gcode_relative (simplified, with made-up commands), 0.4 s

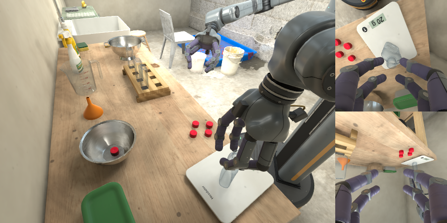R 555 189 174, 4 88 -47, -100 5 0, 57, tips 22 -39 176, 22 38 175, -22 38 176, -22 -38 176. L 386 579 147, 15 7 -99, -40 92 0, 35, tips 22 28 176, 22 -26 176, -22 -20 174, -22 20 174. Camera 454 852 490, 25 -70 -67, -94 -35 2

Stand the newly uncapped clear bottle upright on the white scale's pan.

T1 G91 G1 X0.0 Y0.0 Z0.0 A0.0 B0.0 C0.0 S58.0
T2 G91 G1 X0.1 Y0.0 Z5.2 A0.0 B0.0 C0.0 S41.7
T2 M100 (middle) 0.0 -2.4 0.5
T2 M100 (ring) 0.0 1.6 0.6
